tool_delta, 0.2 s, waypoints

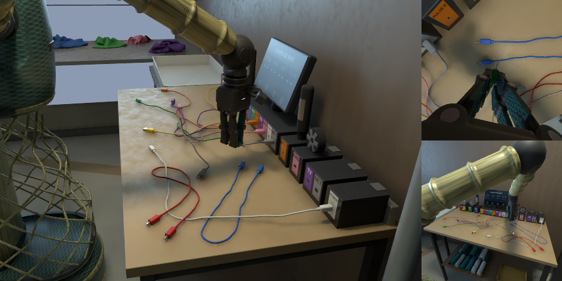R 66 431 927, -1 100 -1, -65 -1 -76, 12. Base. Camera 523, 1 43 90, 100 -2 0

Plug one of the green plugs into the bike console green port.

R487462483500500459488 B500500500
